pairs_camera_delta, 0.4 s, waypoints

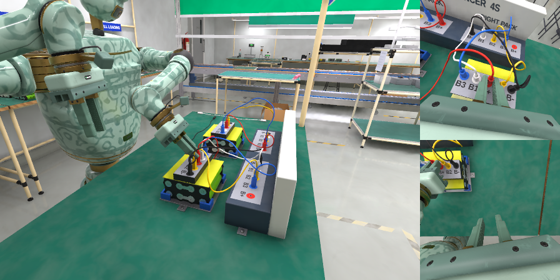R -251 -25 484, 14 91 38, -13 40 -91, 25. L -43 40 649, 67 73 13, -25 39 -89, 12. Base. Camera 431, 1 -91 -41

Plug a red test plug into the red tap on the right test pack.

R: position x=+0 y=+0 z=+0 | L: position x=-1 y=+11 z=+5 rotation rx=+0.0 ry=+0.0 rz=+0.2 grip=-12
